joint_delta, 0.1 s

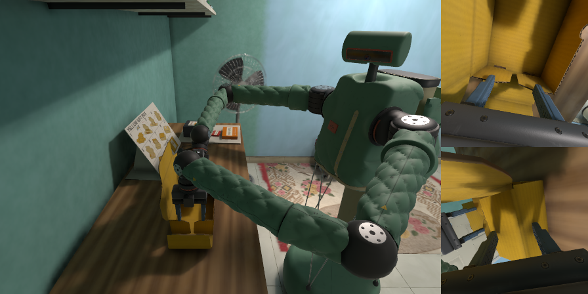R joints 86 50 -95 112 93 -37 76, 772 -69 92, 25 68 -69, -20 -66 -73, 64. L joints 80 36 -79 94 82 -95 -49, 835 131 85, 0 -1 -100, -96 28 0, 70. Torso joints 584. Base. Camera 939 815 689, -26 -86 -44, -96 29 0

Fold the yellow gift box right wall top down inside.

R532482472512405455604499 L497500498499499502499501 B500500500
